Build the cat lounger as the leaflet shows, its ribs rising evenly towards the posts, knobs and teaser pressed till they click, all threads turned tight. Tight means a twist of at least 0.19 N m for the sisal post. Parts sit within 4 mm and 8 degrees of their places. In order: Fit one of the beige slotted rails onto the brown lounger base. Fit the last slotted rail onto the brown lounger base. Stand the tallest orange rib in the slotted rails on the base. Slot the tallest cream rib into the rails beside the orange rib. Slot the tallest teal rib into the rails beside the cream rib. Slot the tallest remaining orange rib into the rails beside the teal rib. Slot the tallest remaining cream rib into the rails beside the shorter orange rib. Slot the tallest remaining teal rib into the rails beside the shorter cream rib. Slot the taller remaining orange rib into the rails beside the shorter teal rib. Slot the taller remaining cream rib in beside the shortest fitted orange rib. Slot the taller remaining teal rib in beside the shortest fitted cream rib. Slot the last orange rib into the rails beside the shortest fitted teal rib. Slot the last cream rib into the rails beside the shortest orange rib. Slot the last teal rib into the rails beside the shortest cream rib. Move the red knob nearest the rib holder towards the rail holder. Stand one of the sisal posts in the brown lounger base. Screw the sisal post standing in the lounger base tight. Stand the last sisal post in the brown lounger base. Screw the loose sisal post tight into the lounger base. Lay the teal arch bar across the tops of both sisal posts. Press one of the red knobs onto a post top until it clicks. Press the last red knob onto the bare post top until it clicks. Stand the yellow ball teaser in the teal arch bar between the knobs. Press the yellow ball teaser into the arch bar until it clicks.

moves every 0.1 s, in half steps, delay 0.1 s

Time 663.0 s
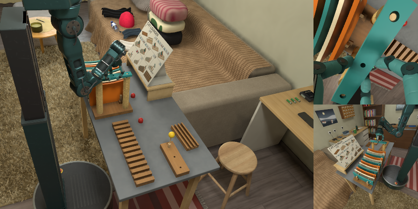C541 R463739571499600501539501408041t500468652i523513651m476514651e432720513

R506520494i499492498m500492499
R506516494i499492498m501492499
Ri499492499m501492499
Ri499492499m501492499
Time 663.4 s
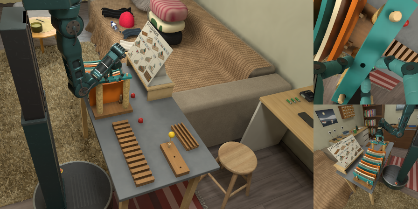C541 R463742571499600501539501408040t500468652i523513651m476514651e430720512

Ri499492499m501492499
Ri499492499m501492499
Rt500509497i499495499m501495499
Rt500503500i500498500m500498500
Rt500499500i501500500m499500500
Rt500499500i501501500m499501500
Rt500499499i502501500m498501500
Rt500498500i503502500m497502500
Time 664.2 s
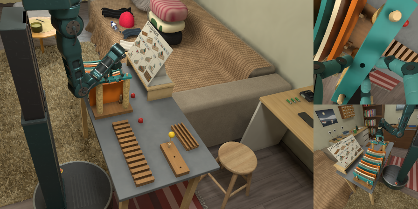C541 R463742571499600501539501408043t500465652i524514651m476514651e430720512

hold
Rt500499500
R504498493t500501500
R504484493i503502501m498501501
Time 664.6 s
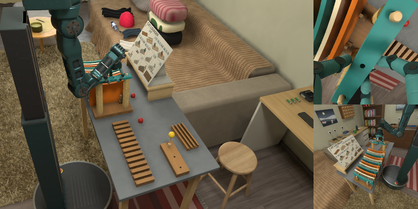C541 R463743571499600501539501408049t500464652i526515651m473516651e430720512

R506470494i504502501m497502501
R507466495500500500500
R510470494501500498500t500502501i499500501m501499501
R518480492502498492500t500502500i497498500m503498500
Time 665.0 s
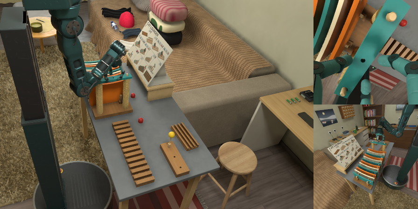C541 R463737571499600501539501408052t500465652i530517652m470517652e433720514

R531488490505496484500t500506498i492495498m508495498
R546492485507494476500t500502500i499500500m501499500
R558492481509494468500
R565492476507492465500m497502501
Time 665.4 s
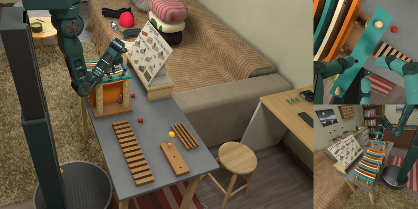C541 R469733571510599504541500409041t500469651i525514651m475514651e433720514

R568492471503492463500
R569492466500490461500
R569490462497490461500
R566492455493490464500
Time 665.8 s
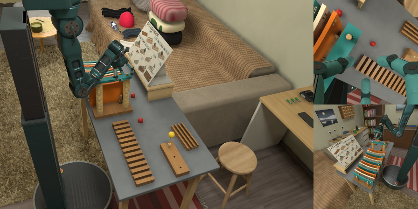C541 R482731566535593509546492412046t500468653i527516652m473516652e431720511

R566496451490488466500
R565500445485486466500
R564504442482484468500
R560512438478482473500
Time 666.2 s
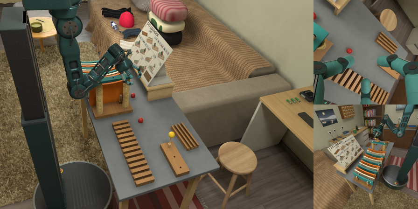C541 R495729558557582508549474417047t500468653i527516652m473516652e428720509

R560520433474482478500
R561526427472482481500
R563526421470480480500
R566520416471482478500
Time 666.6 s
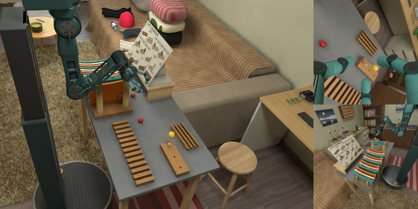C541 R507731545570572504553453430047t500468653i527516652m473516652e427720508

R565514413472484477500
R562502411472484477500
R557490411472484477500
R553480413474482478500
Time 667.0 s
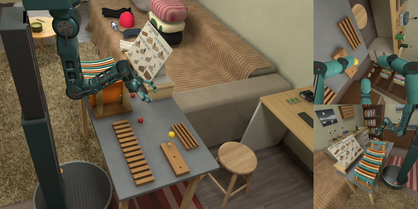C541 R520733528580560500551432448047t500468653i527516652m473516652e428720508

R547474416474482478500
R541468422473480479500
R535464428472480481500
R532466433472482484500
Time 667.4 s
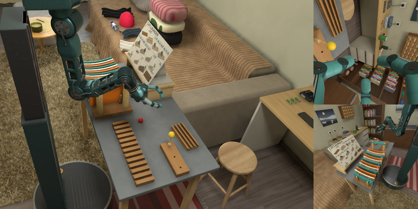C541 R529726511589546502544416468047t500468653i527516652m473516652e432720507

R528470440476484486500t500504500i498499500m503499500
R520478454480488491500t500503499m503498499
R514488469485494494500t500506498i493496498m508496498
R509496484492498498500t500501500i499500500m501500500
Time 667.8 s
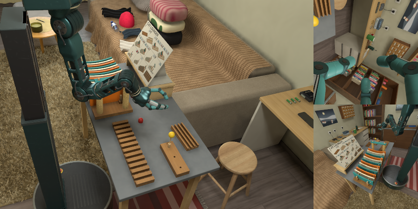C541 R534719499593537506537408488043t500471652i526515652m474515652e438719504

Rt500504499i496498499m504498499
Rt500498501i502501501m498501501
Ri501501501
Rt500498501
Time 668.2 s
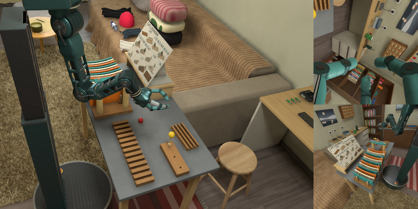C541 R535718498593536506536407492035t500474651i523513651m478513651e439719503

hold
R504508498
R503508499
hold
hold
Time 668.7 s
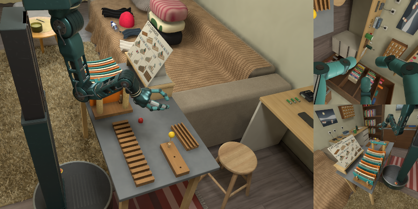C541 R535718498593536506536407492039t500472652i524514652m476514652e438719503

hold
B499500501
B495500509
B487500522
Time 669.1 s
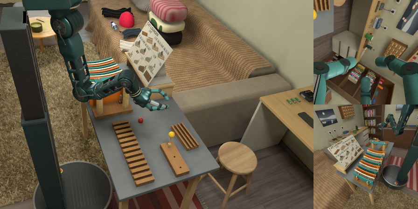C541 R535718498593536506536407492039t500472652i524514652m476514652e438719503

R501504498 B478499538
B469499551
B463498562
R497502498 B458497570
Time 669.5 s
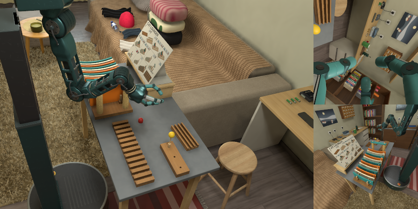C541 R525718510592536517537407496039t500472652i524514652m476514652e430719503

R501504498500498500500 B455497576
B454497575
B456497574
B459497573
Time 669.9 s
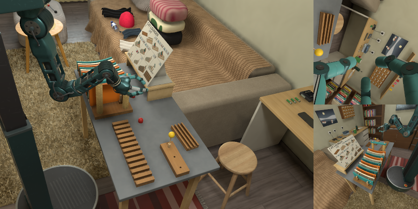C541 R505718527586536536537407504039t500472652i524514652m476514652e412719501

B463497561
B469498549
R486496496 B478499535
B487500521
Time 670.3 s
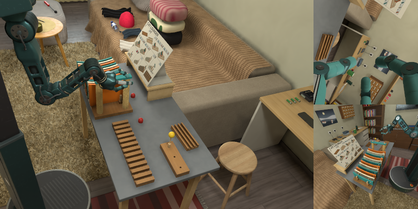C541 R484718536579535551535407510039t500472652i524514652m476514652e395720495

R518512508 B496500509
B504500508
B510500516
R491502516498500499500 B515500528
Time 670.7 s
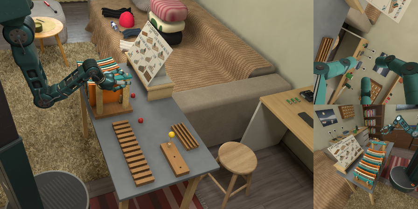C541 R484719538577536553536407511039t500472652i524514652m476514652e392720495

R487500513 B519501539
B524501548
B528501556
B532502563
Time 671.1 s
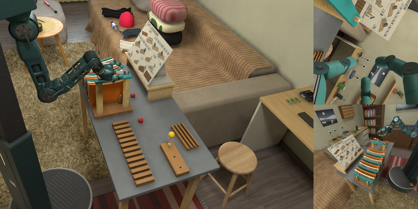C541 R478718560570536561533407516039t500472652i524514652m476514652e395720503

R509502489 B535502571
B538503575
B540503579
R496502502 B542503582
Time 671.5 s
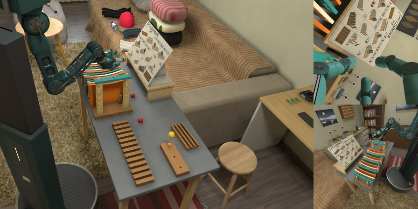C541 R470718591556536575530407522039t500472652i524514652m476514652e398720519

B544504583
R489504510 B545505583
B544505580
B542505574
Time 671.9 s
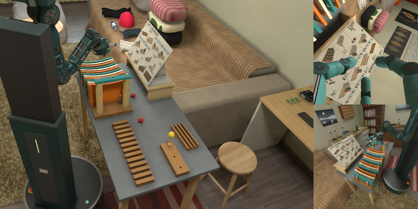C541 R449719629535537586524407530039t500472652i524514652m476514652e396720538

B540506571
B538506569
B534506560
B531505549
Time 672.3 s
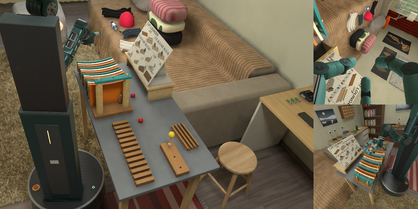C541 R419718653515535592515407533039t500472652i524514652m476514652e391720556

B526504539
R522504499 B521504530
B516503523
B512503515
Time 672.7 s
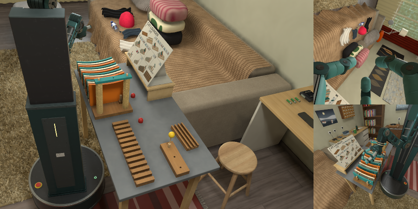C541 R402719671501537593511407536039t500472652i524514652m476514652e385720569

B507503508
R498502499
hold
hold
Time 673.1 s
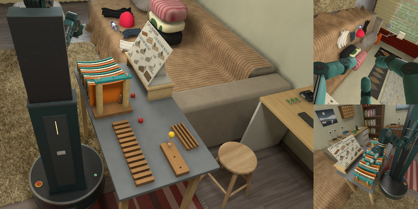C541 R397719673500536593510407536039t500472652i524514652m476514652e383720572

hold
hold
hold
hold
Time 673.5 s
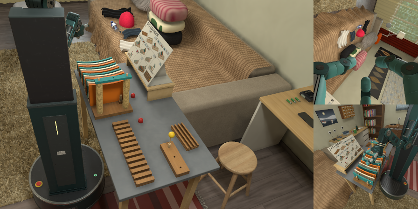C541 R398719672500536593510407536039t500472652i524514652m476514652e384720572

hold
hold
R502500497
B500500500
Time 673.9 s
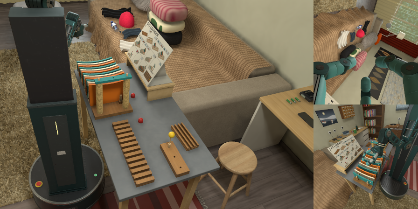C541 R398719673499536593510407536039t500472652i524514652m476514652e383720572

R498506496
R498520499e502516508
R501534498e504534509
R504548498e502546508
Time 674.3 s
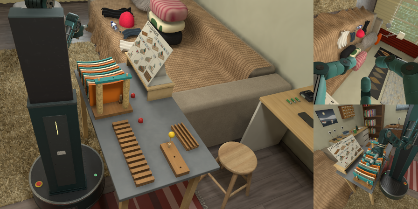C541 R397721672499536593510407536039t500472652i524514652m476514652e383721572

R504554498e501544503
R501556498e499542502
R499548497e501542505
R499544497e502542508
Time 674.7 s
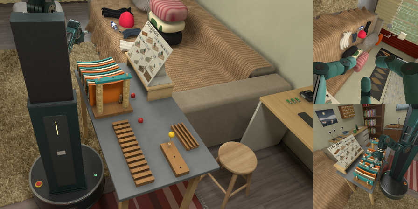C541 R398732672499536593510407536039t500472652i524514652m476514652e383730571

R499542497e502542508
R501544498e502542508
R501544498e502542508
R501544498e502542508
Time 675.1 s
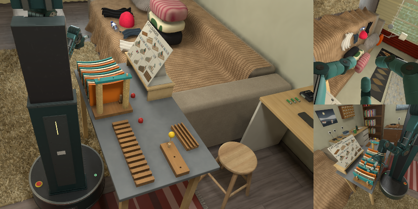C541 R398741672499536593510407536039t500472652i524514652m476514652e383739571

R499542497e502542508
R499536497e504542514
R501522498e504532516
hold
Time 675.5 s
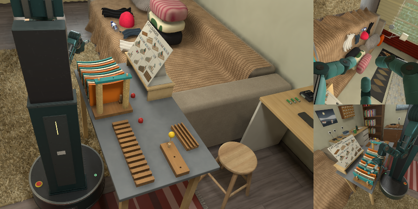C541 R398748672499536593510407536039t500472652i524514652m476514652e383748571

R501502498
hold
hold
hold
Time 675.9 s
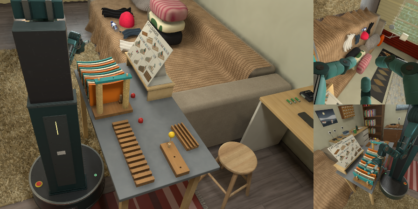C541 R398749672499536593510407536039t500472652i524514652m476514652e383750572

R513502505500500496500
R528500512502500492500
R551500520502496485500
R569502524499494478500
R580504526496490472500
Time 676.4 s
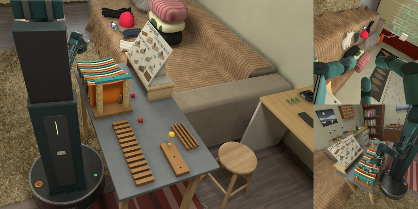C541 R403748675500535594504406535039t500472652i524514652m476514652e385749575

R581506524493486468500
R579508519489484468500
R576510512486484469500
R575510507482484471500
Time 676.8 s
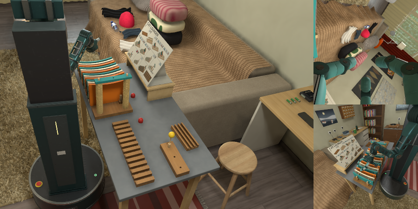C541 R419749680499540592481410539039t500472652i524514652m476514652e391747584

R577508503481482473500
R580506498480482474500
R586506492477482475500
R589504487476482477500
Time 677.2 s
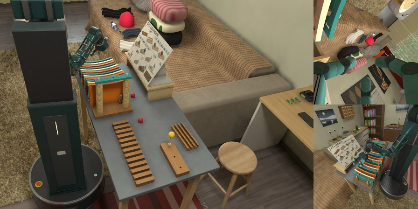C541 R435751681496552586459421546039t500472652i524514652m476514652e399743592

R593500483475482479500
R599498474472482481500
R603494467471482483500
R600492459471482486500
